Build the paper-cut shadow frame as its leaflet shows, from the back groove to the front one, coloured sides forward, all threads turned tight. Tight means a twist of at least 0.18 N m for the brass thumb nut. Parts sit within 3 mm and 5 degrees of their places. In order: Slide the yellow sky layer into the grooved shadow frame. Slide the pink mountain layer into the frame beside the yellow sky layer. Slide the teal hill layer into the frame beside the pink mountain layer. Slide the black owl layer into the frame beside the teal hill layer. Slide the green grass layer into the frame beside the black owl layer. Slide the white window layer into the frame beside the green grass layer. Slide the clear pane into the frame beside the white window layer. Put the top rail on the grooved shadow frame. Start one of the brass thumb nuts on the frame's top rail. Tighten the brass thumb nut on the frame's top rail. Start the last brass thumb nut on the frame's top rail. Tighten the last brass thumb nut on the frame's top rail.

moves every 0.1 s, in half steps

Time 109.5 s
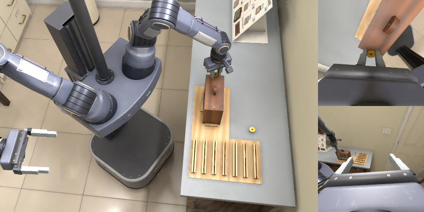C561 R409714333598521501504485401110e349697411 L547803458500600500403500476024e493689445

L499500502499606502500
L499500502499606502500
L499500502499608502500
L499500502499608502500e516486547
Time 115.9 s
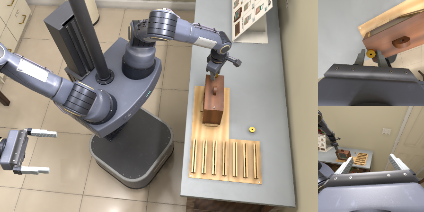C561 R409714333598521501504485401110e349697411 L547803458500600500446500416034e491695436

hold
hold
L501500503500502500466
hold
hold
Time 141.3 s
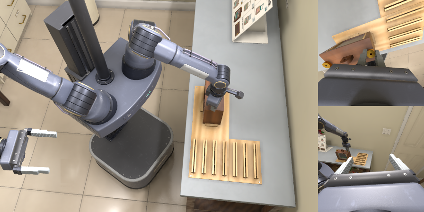C561 R409714333598521501504485401110e349697411 L543801416500600501451501413024e477701425

L499504502500500500500
L501504503
L501506503
L501506503
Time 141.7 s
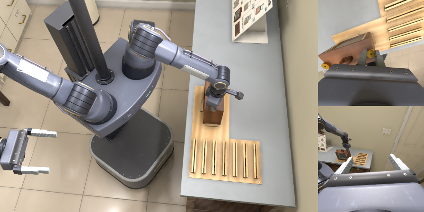C561 R409714333598521501504485401110e349697411 L543802416500600501451500413024e477702424

L498504503
hold
hold
hold
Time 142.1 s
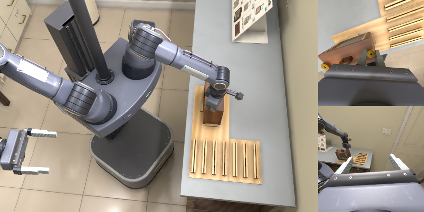C561 R409714333598521501504485401110e349697411 L543803415500600500451500413024e477702424

L501500503500546500500
L501500503500590500500
L501500503500610500500e525472534
L501500503500612500500
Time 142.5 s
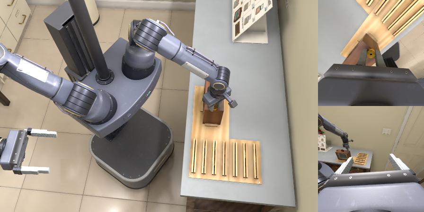C561 R409714333598521501504485401110e349697411 L543803415500600501410501456024e481698429

L499500502499612502500
L498500503499612502500
L498500503500608500500
L498500503500612500500
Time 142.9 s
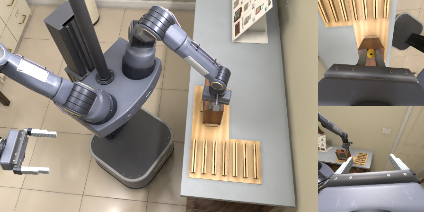C561 R409714333598521501504485401110e349697411 L542803415501600500406501534024e487693437

L499500504499610502500
L499500504499612502500
L501500503500610500500
L501500503500610500500e528494531
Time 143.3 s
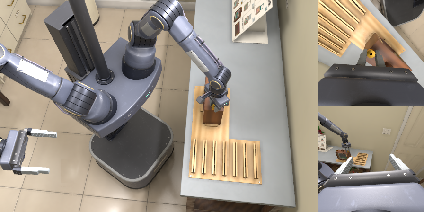C561 R409714333598521501504485401110e349697411 L542803415500600500460500592024e494690446

L501500503500612500500
L499500504500612500500
L499500504500612500500
L499500504500610500500
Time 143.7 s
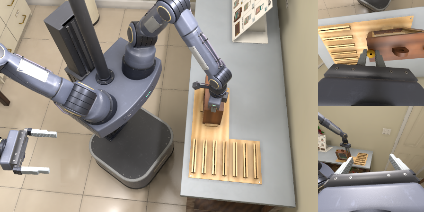C561 R409714333598521501504485401110e349697411 L542803416500600500539500592024e500689452

L499500504500612500500
L499500504500610500500
L501500503500610500500
L502500504500610500500
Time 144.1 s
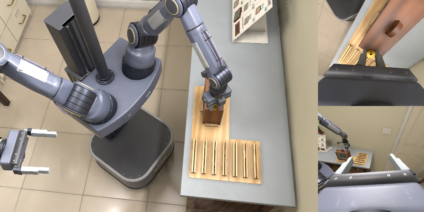C561 R409714333598521501504485401110e349697411 L542803416500600500593500536024e507690459

L502500504500610500500
L502500504500612500500
L501500503500612500500e521506519
L501500503500610500500
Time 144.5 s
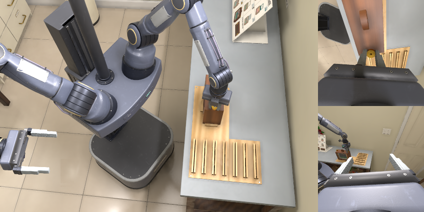C561 R409714333598521501504485401110e349697411 L543803416500600500591500458024e512691464

L501500503500610500500
L501500503500610500500
L501500503500610500500
L501500503500610500500
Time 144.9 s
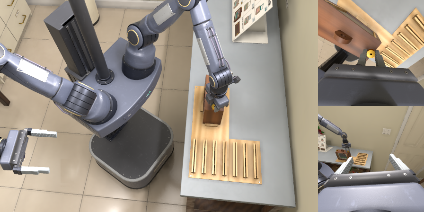C561 R409714333598521501504485401110e349697411 L543803416500600500541500409024e517693469

L501500503500610500500
L501500503500610500500
L499500502498608499500
L499500502500610500500
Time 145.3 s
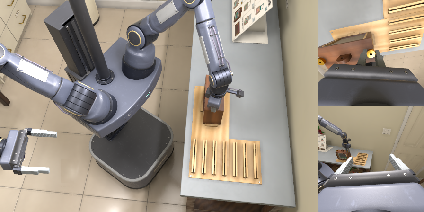C561 R409714333598521501504485401110e349697411 L543803416500600500463500407024e522696474

L499500502500610500500
L499500502500604500510
L499500502500568500500
hold
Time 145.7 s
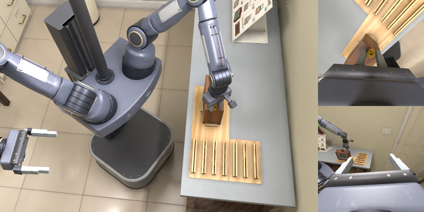C561 R409714333598521501504485401110e349697411 L543803416500600500413500451029e526699477

hold
L499498502500492500500
L499498502500456500500
L499498502500416500500
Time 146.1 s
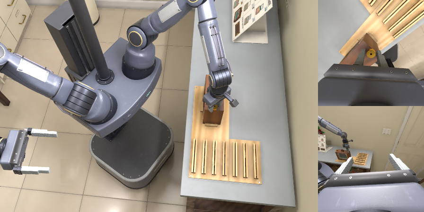C561 R409714333598521501504485401110e349697411 L543803416500600501424500435034e525699476

L499500502500396500500e476482479
L499500502500394500500
L499498502498392499500
L501498503498392499500
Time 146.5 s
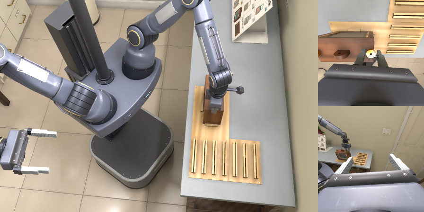C561 R409714333598521501504485401110e349697411 L542803416500600500491500400034e520695472

L501498503500392500500
L499498502500392500500
L499498502500390500500
L499500502500392500500
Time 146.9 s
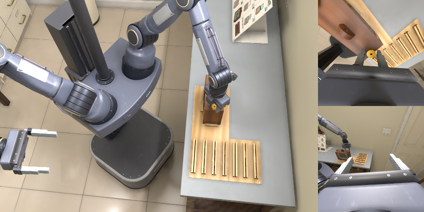C561 R409714333598521501504485401110e349697411 L542803416500600500557500418034e516693468

L501500503500394500500
L499500502500392500500
L499498502500392500500
L499498502500392500500
